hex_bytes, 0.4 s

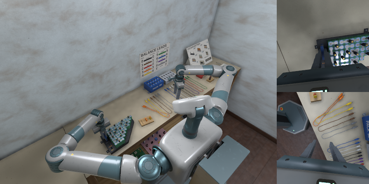R 289 905 958, 0 100 0, -12 0 99, 60. L -311 1026 646, 0 100 0, 80 0 60, 11. Base. Camera 1093, -3 66 75, 100 5 0

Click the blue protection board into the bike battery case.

7FE7FC7FD8008008008837FB80B8C9800800800FFF800800800
